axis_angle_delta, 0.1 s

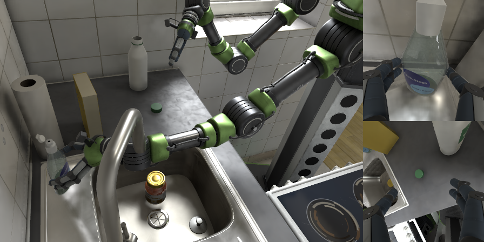R 600 78 1171, 32 32 -89, -3 -94 -35, 106, tips 0 -62 145, 12 61 147, -12 61 146. L 881 551 1060, 87 32 -37, 34 -94 0, 89, tips 0 53 147, 12 -53 148, -12 -53 148. Camera 567 1010 1675, -2 -75 -66, -100 -4 8

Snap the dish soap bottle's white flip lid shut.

right position: 0.0 0.0 0.0; gripper: 10.7; thumb: 0.0 0.0 0.0; index: 0.0 0.0 0.0; middle: 0.0 0.0 0.0
left position: 0.1 0.1 -0.1; rotation: -0.14 0.98 0.17 0.1; gripper: 9.7; thumb: 0.0 0.5 -0.1; index: 0.0 -0.4 -0.1; middle: 0.0 -0.4 -0.1
